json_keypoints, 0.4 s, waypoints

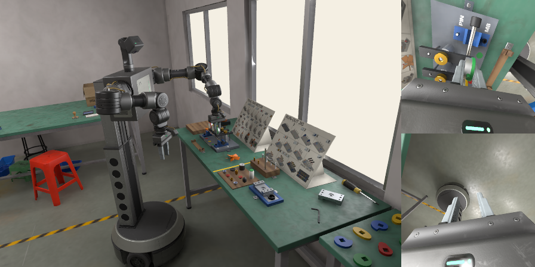R 364 -433 217, 0 0 -100, -17 -98 0, 41. L 557 170 115, 0 0 -100, -86 -50 0, 18. Base. Camera 802 -1638 810, -19 91 -36, 98 17 -7
{"right": {"points": [364.3, -432.9, 337.4, 369.4, -402.8, 217.4, 358.8, -462.8, 217.3]}, "left": {"points": [556.7, 169.8, 235.0, 540.7, 160.3, 114.9, 573.2, 179.2, 115.0]}, "base": [0.0, 0.0, 0.000]}

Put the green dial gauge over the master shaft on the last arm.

{"right": {"points": [364.3, -432.6, 337.3, 369.2, -402.9, 217.2, 358.6, -462.9, 217.4]}, "left": {"points": [557.2, 170.0, 235.2, 535.8, 157.3, 115.3, 578.2, 182.5, 115.2]}, "base": [-0.1, 0.0, 0.000]}
